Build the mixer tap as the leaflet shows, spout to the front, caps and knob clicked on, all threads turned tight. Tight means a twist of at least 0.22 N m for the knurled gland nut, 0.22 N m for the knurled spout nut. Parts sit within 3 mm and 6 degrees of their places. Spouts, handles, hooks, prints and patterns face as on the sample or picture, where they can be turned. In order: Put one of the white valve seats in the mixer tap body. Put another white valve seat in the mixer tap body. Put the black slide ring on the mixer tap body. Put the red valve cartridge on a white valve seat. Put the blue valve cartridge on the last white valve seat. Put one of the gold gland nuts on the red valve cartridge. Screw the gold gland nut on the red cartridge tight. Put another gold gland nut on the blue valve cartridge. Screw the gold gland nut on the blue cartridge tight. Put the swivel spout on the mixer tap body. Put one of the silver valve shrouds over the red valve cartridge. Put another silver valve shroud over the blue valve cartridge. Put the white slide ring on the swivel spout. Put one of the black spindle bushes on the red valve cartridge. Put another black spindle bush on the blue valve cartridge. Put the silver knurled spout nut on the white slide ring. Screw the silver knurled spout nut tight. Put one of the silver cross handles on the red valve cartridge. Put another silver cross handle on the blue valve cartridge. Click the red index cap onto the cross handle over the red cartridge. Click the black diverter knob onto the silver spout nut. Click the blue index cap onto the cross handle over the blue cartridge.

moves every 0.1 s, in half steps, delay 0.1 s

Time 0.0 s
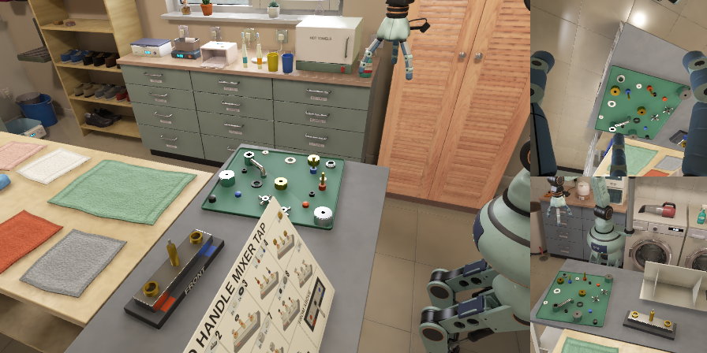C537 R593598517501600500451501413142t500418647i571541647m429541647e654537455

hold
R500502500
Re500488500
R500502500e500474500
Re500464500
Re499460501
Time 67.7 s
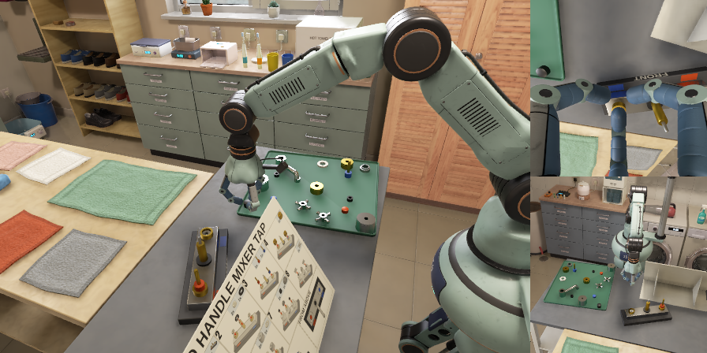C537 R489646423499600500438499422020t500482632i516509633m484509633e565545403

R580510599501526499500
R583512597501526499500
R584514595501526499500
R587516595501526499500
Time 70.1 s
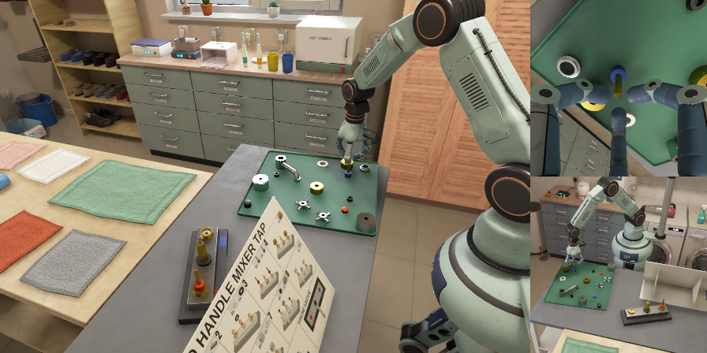C537 R567669497500600500401500487020t500482632i515509633m484509633e592546440

R500534500
R501522499
R500510500
R500502500
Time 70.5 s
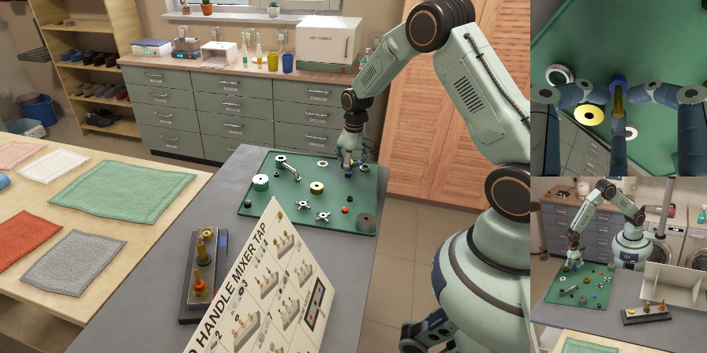C537 R567677497500600500401500487020t500482632i515509633m484509633e591550444

hold
hold
Rt500505501i496497500m505497500
hold
Ri496497500
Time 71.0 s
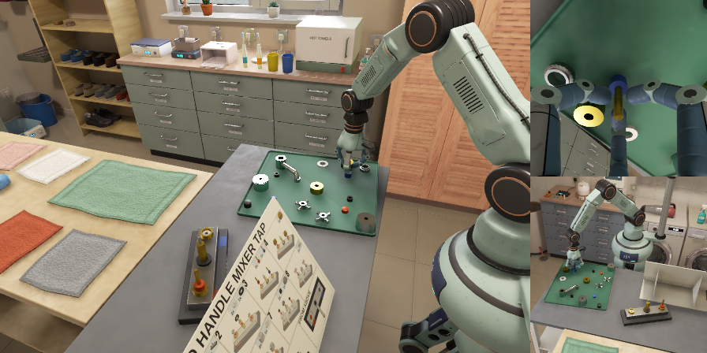C537 R567677497500600500401500487016t500484633i514508633m486508633e591550444

Rt500505500i495497500m505497500
Rt500505500i495498500m505497500
Rt500505500i495498500m505497500
Rt500503497i496498496m504497496
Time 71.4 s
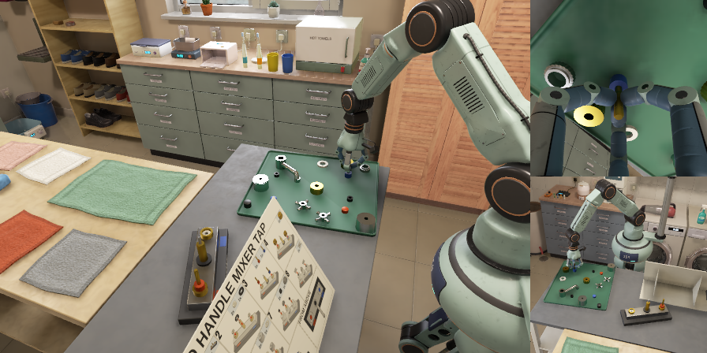C537 R567677497500600500401500487006t500489634i510506634m491506634e591550444

Rt500508493i489493490m511493490
Rt500512488i483490483m517490482
Rt500513489i482490483m518490482
R499498499i482490484m518490484
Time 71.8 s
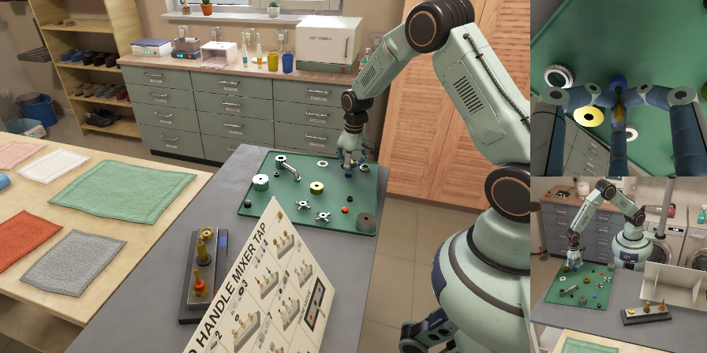C537 R567677497500600500401500487004t500490632i509505632m491505632e591550444

R493484496t500513491
R481472488500498500500
R456468468500492500500
R428470448500486500500
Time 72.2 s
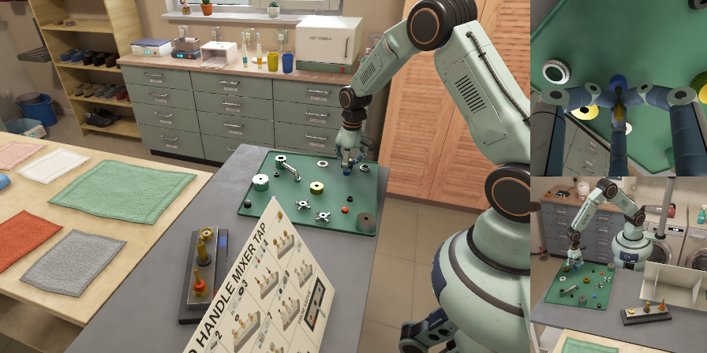C537 R562672493500600500401500485004t500490632i509505632m491505632e589547440

R409470436500484500500
R400474431500482500500
R400478431500482500500
R400480431499480501500
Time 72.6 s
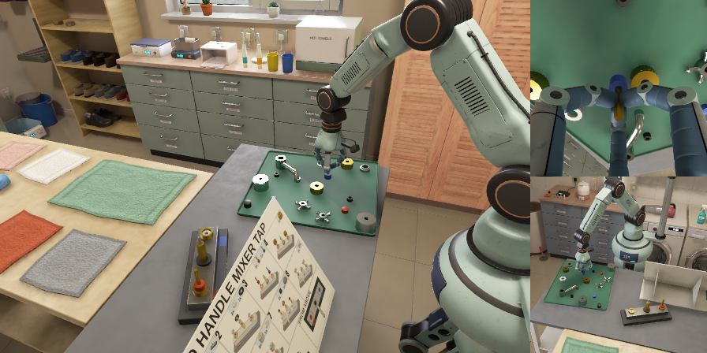C537 R541666479501600501404501472004t500490632i509505632m491505632e581545430

R399480430499478501500
R400482428499478501500
R400484428499476501500
R400484431499476501500
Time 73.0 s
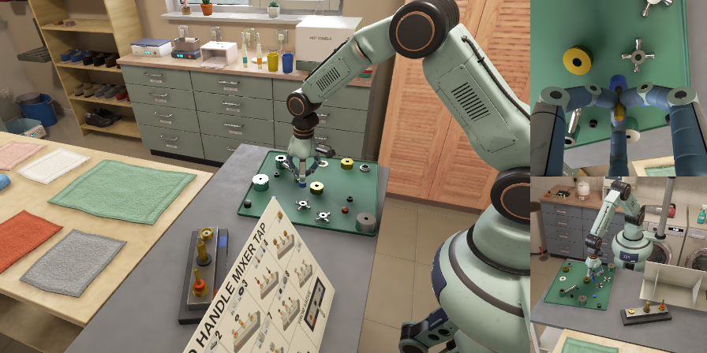C537 R521663466500600501409500458004t500490632i509505632m491505632e575546424

R400484431499478501500
R400486428500476500500
R400486428500476500500
R399488430499476501500
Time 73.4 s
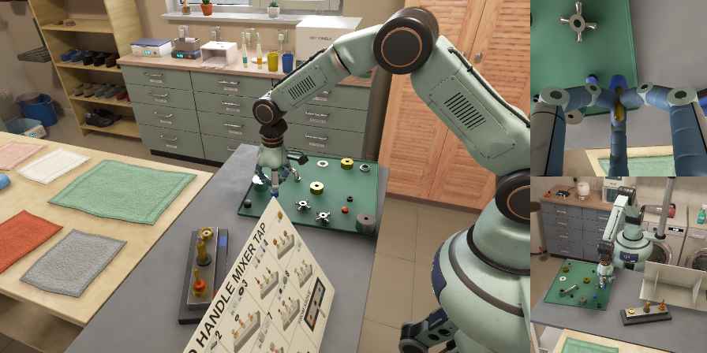C537 R496659449501600501420501440004t500490632i509505632m491505632e562552415

R399488430499478501500
R402488430499478501500
R402490430499478501500
R400494431499480501500
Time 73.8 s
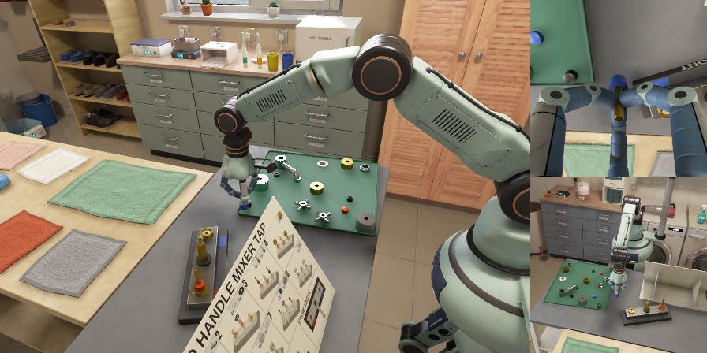C537 R474656433501600500431501428004t500490632i509505632m491505632e551564408

R409496436499482501500
R421498444500482503500
R441502460500484503500
R461504475500486503500
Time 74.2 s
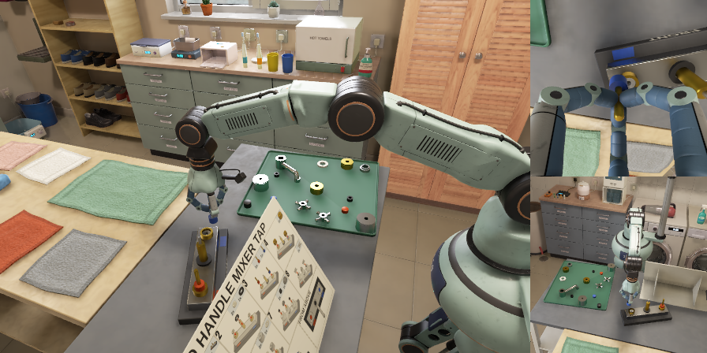C537 R456656421500600500441500419004t500490632i509505632m491505632e540582403

R481502488
R494500497500498500500
hold
hold
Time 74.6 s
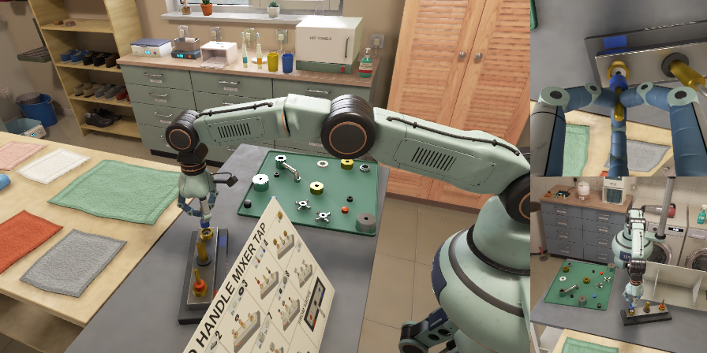C537 R454656420500600500444500417004t500490632i509505632m491505632e538587402

R500500500
R500500500
R500504500
R500512500499500501500
R500518500
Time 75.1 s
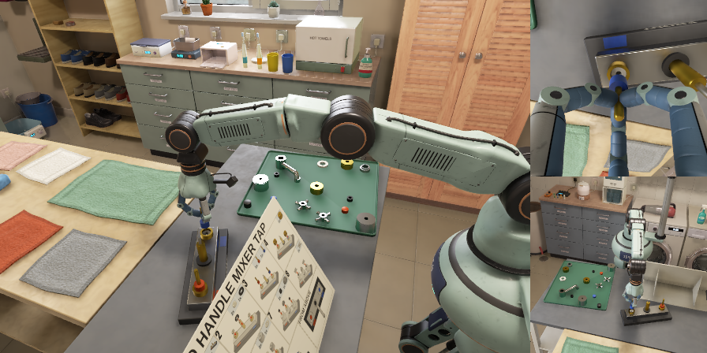C537 R454657420500600500444500417004t500490632i509505632m491505632e538587402

R501520501499500501500
R500522500
R500522500
R500522500
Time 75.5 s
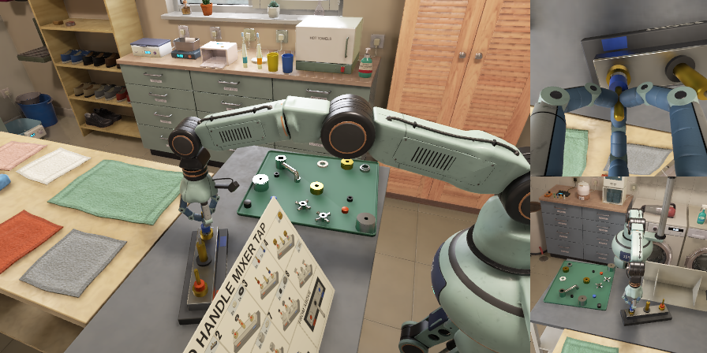C537 R454661420499600499444499417004t500490632i509505632m491505632e539587402

R500518500
R500514500
R500512500500500500500
hold
